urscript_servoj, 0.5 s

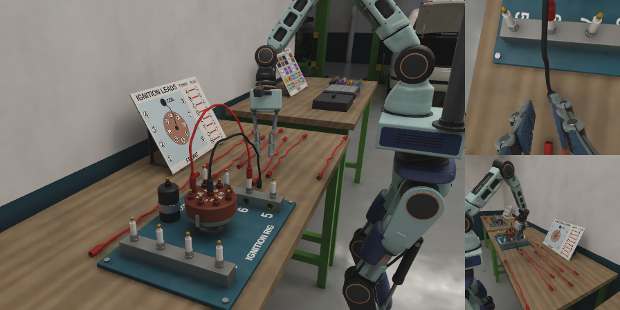R joints 2 36 29 114 7 34 -95, 405 250 943, -13 32 -94, 93 36 0, 24. Torso joints 417. Base. Camera 53 1239 1328, 39 -85 -36, -91 -42 0
servoj([0.0400, 0.6207, 0.5043, 1.9965, 0.1231, 0.5902, -1.6627])
rq_move(211)
set_torso([0.417])
set_base([0.000, 0.000, 0.0000])

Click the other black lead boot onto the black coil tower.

servoj([0.0822, 0.7240, 0.5192, 1.9167, 0.0883, 0.6208, -1.7737])
